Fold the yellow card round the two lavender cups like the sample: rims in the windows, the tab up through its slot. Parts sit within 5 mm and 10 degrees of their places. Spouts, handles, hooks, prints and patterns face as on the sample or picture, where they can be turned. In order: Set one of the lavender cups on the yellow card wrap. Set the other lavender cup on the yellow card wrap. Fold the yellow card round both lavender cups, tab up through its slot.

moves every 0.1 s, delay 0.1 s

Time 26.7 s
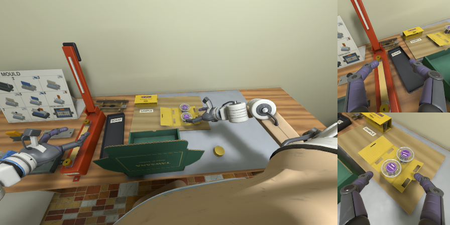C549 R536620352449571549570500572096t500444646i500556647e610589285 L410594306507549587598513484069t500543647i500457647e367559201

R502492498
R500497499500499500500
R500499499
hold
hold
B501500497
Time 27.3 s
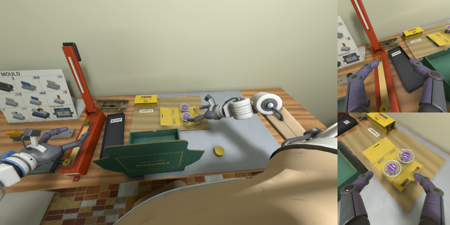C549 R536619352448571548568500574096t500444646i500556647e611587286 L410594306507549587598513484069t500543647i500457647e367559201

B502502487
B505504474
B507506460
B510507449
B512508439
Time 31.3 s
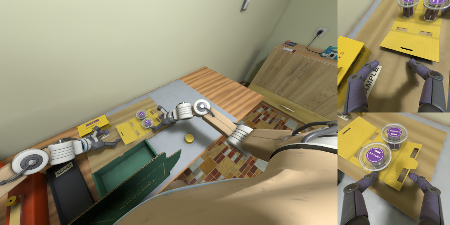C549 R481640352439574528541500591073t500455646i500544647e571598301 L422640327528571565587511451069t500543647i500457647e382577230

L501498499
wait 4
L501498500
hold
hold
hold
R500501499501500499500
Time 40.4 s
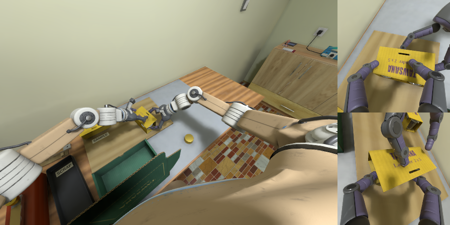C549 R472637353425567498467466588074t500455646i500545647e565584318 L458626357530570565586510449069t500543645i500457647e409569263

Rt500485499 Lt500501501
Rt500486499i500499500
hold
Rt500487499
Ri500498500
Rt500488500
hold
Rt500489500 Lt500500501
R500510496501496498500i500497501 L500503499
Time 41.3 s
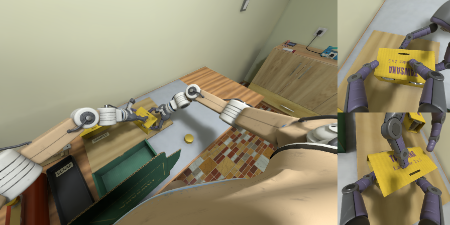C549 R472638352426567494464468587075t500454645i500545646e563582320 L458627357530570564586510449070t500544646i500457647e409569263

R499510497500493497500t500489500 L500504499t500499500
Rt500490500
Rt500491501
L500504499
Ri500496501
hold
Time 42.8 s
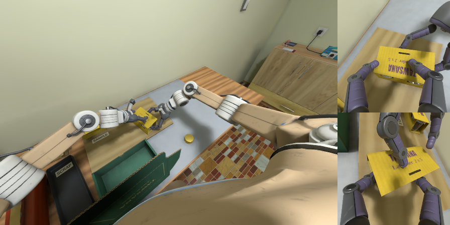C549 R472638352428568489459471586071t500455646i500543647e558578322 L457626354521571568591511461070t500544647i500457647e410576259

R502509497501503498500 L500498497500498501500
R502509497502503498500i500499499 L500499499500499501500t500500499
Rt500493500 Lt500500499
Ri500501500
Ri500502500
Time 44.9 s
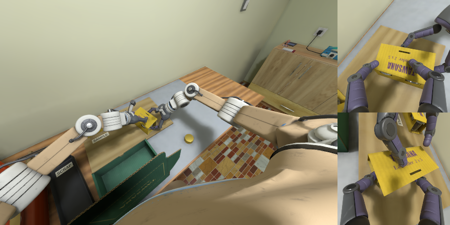C549 R472638352427568491460469586073t500456646i500546646e561580321 L457626353518570569593511465069t500543646i500457647e411578258

Ri500498500
L499503499
Ri500497500
Lt500501500
hold
L499503499
Rt500491501i500497500 Lt500501500
Ri500496500
hold
R501508497504498500500 Lt500501501
R500508497503496500500t500491501 L499504499
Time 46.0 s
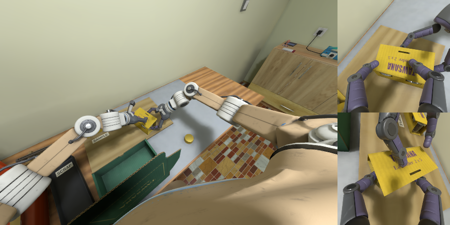C549 R472638352427568490458468585073t500456646i500545646e560579322 L457627353519570569593510465069t500543646i500457647e411579258

R499508497503495500500 L499505499
R499508497504495500500
hold
Ri500496501 L500505499t500502500
Rt500491500
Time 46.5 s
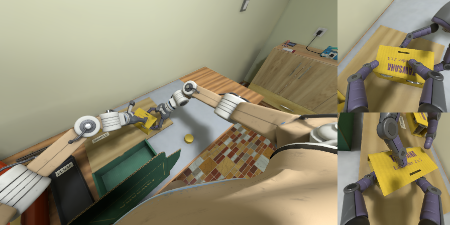C549 R471638352427567486455469584073t500456646i500545646e557577323 L457627353519570569593510464069t500543646i500457647e411579258

Ri500495501
hold
hold
R499509496504496499500t500492500i500496500 L500505499
R499509496503494499500 L500506499t500503501
hold
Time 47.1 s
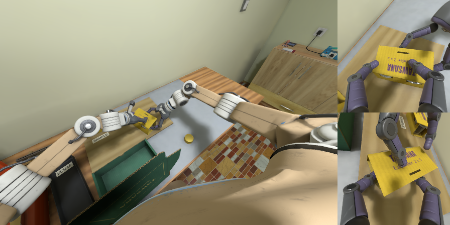C549 R471638352428567485454468583073t500455646i500545647e556577324 L457627353519570569593510464069t500542646i500457647e411579258

Rt500492500
hold
Lt500504501
Ri500496500
hold
Rt500493501
hold
Lt500504501
L500505499
Ri500496500 L500504499t500505501
L500502499
hold
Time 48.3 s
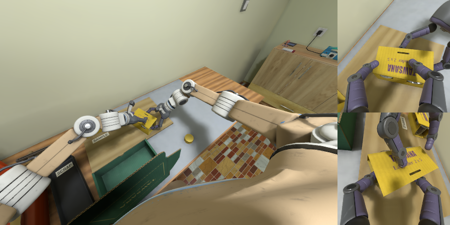C549 R471638352428567484452469582073t500456646i500545647e554575324 L457627353519570568593509464069t500543646i500457647e411579258

R500508496504497500500 L501501500
Rt500493500
R499508496504497500500 L501501499
R500508496504497500500
R500508496 Lt500502500
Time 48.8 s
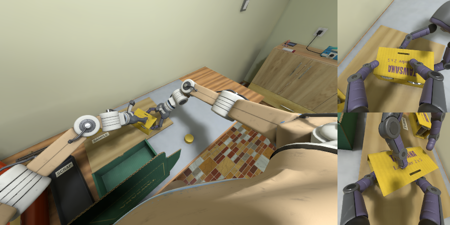C549 R471638352428567483451469581073t500456646i500545647e554574324 L457626353518571568593510464071t500545647i500457647e411579258

R500508497504497500500
R500508497t500493501
Lt500501500
hold
hold
Lt500501500
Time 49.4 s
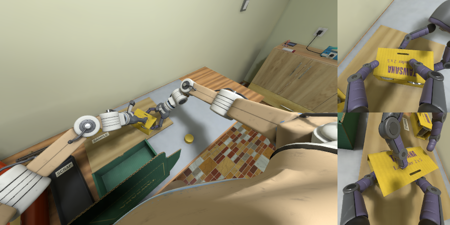C549 R471638352429568481449469580073t500456646i500545647e552573325 L457626353518571568593510464070t500544646i500457647e411579258

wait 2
L500499499500499501500t500501500
L499497497500498501500
R499508496504495501500 L499497496500496500500
R498508495504492502500 L498497494500495500500e502507495
R497508495505490502500t500493501i500498500e473485501 L497498493501494500500e503510494
R497508495505490502500i500499500 L497498493501494500500t500500499e503509494
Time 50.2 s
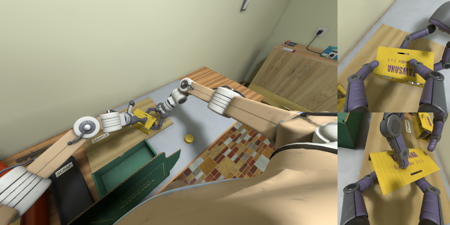C549 R470638351429566476444467576069t500457646i500543647e545568326 L456626351514571569595511470071t500545646i500457647e411582255

R498507497505494501500 L497499493500494501500e504508495
Rt500490501i500499500 L498499495500495501500t500499500e504507496
L499499497500497500500
Rt500490500 L500499498
R500509498502502501500t500489500i500501500
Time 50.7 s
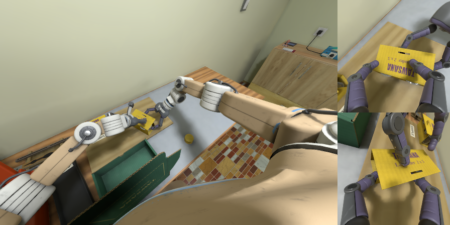C549 R470637350430567473439465571068t500458646i500543647e540565326 L455625349508571570597511478070t500544646i500457647e413584254

R500508499502503500500 L500500500t500499500e504503499
R501508499503504500500t500489501
R502508499503504500500t500489501i500501500 L500500500
R502508499t500489501
hold
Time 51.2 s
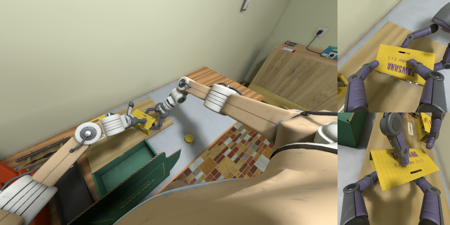C549 R470637351430567476443466574070t500457646i500544647e546569326 L455626349508571570597511478069t500543646i500457647e414585253

R501508498503501501500t500488500i500501500
R501508498
hold
hold
R501509498503501500500
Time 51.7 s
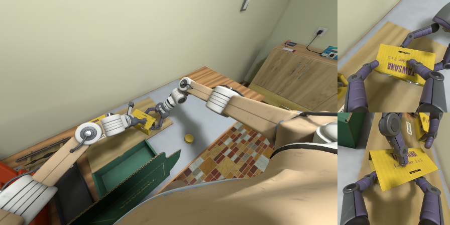C549 R470637351429567477444465575072t500456646i500544647e548570325 L455626349508571570597511478069t500543646i500457647e414585253

Lt500500501
R502509498502501500500
Rt500489501
hold
hold
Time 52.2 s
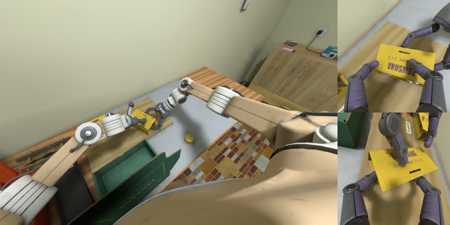C549 R470637351429567478445466576072t500456646i500545647e548571325 L455626349508571570597511478069t500543647i500457647e414585253

hold
Lt500500499
hold
L500500499
L500501499
L500502500t500501500
Rt500489500 L500502500
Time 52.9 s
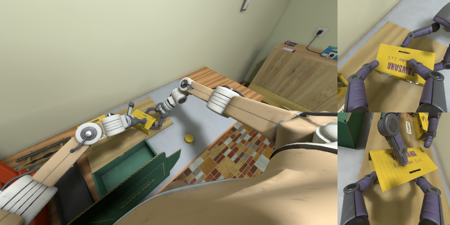C549 R470637351429567478445466576072t500456646i500545647e548571325 L455626349508571570597511478069t500543646i500457647e414585253

hold
hold
hold
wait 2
R497513492500497498500e480492499
R497512496499497496500
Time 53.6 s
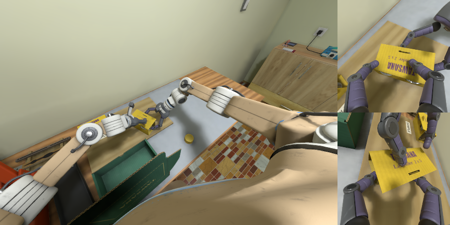C549 R470638351429567477444467576072t500457646i500545646e548571325 L455627349508571570597511478069t500543646i500457647e414585253

R496510505501499495500i500498501 L499499500500499500500t500501501
R497510505500498495500t500486500
R499512503499496495500
R500511500499495496500i500499500 L501499500
R500510498501497497500t500492501 L501499500t500499500
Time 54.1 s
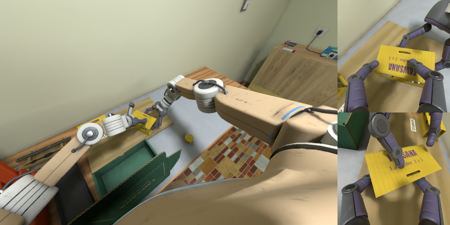C549 R469639351438571466437480575075t500453645i500544647e533562323 L455627350508571570597511479070t500544647i500457647e414585253

hold
R501508498t500493501
hold
Rt500493500i500500499 L500499499500499500500t500500499
Rt500494500
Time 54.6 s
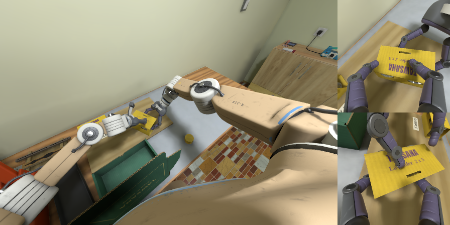C549 R469639351440572466436482575074t500454646i500544647e532562323 L455627350508571570597511479070t500544647i500457647e414585253

Rt500494501
Rt500495501
hold
R500508498503499502500 L500499499
Rt500495501 L500499498
R500508498504498501500 L499499496
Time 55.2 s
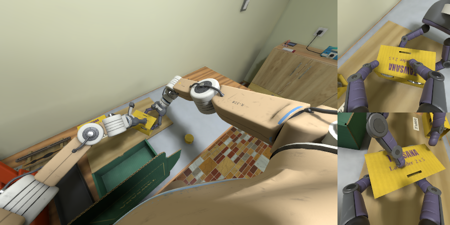C549 R469639351440572465436482574074t500454646i500544646e532562323 L455627350507571570597511479070t500544646i500457647e414586253

R499508498504498501500t500496501 L498499495t500500501
R499508499503498501500i500500501 L498500495
R499508498503497502500 L498500496
R499508498504497502500 L499499496
R499508498504497502500 L499499497
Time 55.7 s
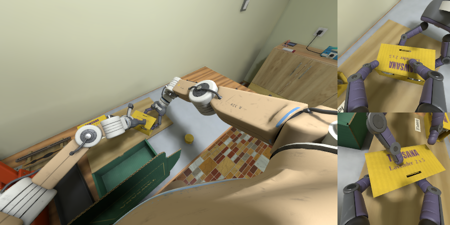C549 R469639351441572463433482572074t500455646i500545647e531564322 L454627348507571570597510479070t500544646i500457647e413587251

hold
Rt500497500
hold
Lt500500499
hold
Rt500498501
hold
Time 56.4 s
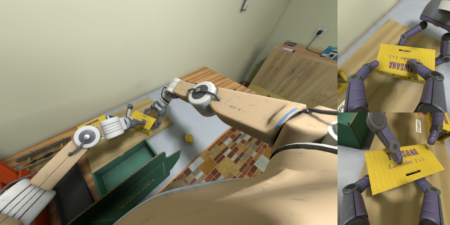C549 R468639351441572462432482571074t500454646i500545647e531564322 L454627347507571570597510479070t500544646i500457647e413587251

L500499499
Rt500498501i500499500
L500499498
R499508499504498501500 L499499497
R499508499504496501500t500499501 L498499496t500500501
R499508497504496502500i500499499e505514497 L498499496
R500508497503497502500e507512498 L499500497t500499501
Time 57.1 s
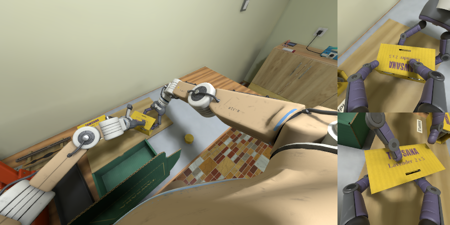C549 R468639351443572461430482569074t500454646i500545647e530565321 L453627346507571570597510479070t500544646i500457647e412587251

Re504509498 L500500497
Lt500499500
hold
hold
Rt500498500
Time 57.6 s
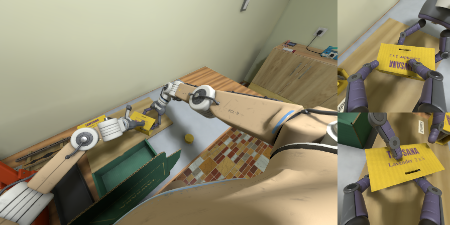C549 R468639350443572460429482568074t500455646i500545646e532567321 L453627345507571570597510479069t500543646i500457647e412588250

Ri500497501
hold
Lt500500499
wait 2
Ri500497500 L500500499t500501500
L499502498
Rt500499501 L499503498
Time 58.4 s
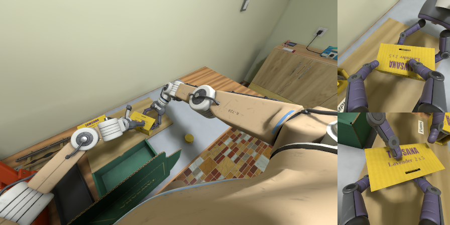C549 R468639350443572460429482568074t500455646i500545647e532567321 L453627345507571570597510479069t500543646i500457647e411588250

L500503498
L500503499
L500504499500500501500
Ri500496500 L500505499t500501501
R500507498 L499507499
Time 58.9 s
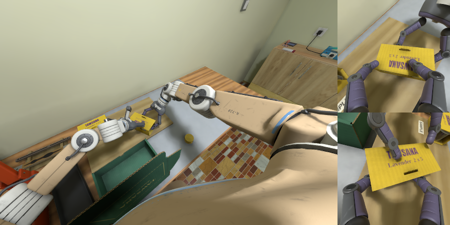C549 R468639351443572460429482568074t500455646i500545647e532567321 L453628345508570571597510480069t500543645i500457647e411588249

L499507499t500502501
Rt500498501 L499506499
L499503499t500503501
Ri500495500 L499500499
L500498499
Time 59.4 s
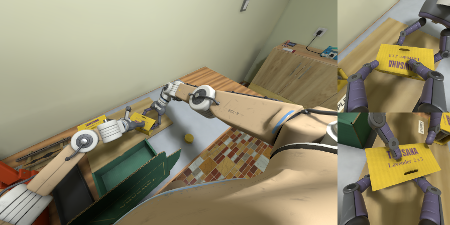C549 R468639351443572460429482568074t500456646i500545647e532567321 L453628345509570571598509480069t500543646i500457647e411588249

L500497499
L500496499t500502500
hold
Rt500499501i500495500 L501498500t500499500
hold
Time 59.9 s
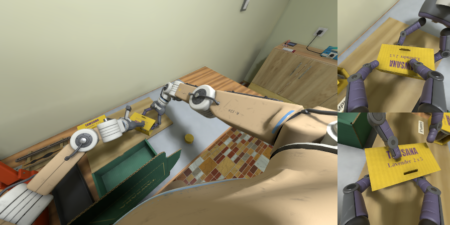C549 R468639350444572460429482568074t500455646i500545647e532567321 L453627345507571570597511479071t500545646i500457647e411588249

hold
hold
R501503499e506495505 L500494499e498496502
R503498499e512483514 L500489499
R510495499e519477518 L500485500
R518491499i500499500 L501482499e507502501
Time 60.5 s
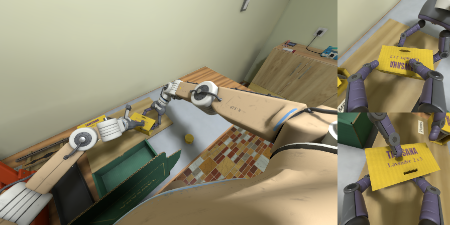C549 R469639350443572460429481568071t500455647i500542647e534563324 L453625345507571570597511479070t500544647i500457647e411587249

R524487500i500503500 L502476498e513504501
R528483503t500500499 L501470498e516503504
R532478507t500501499i500503500 L501468498e521503506
R535475511i500502500 L500470499e523502507
R535473513 L500477499
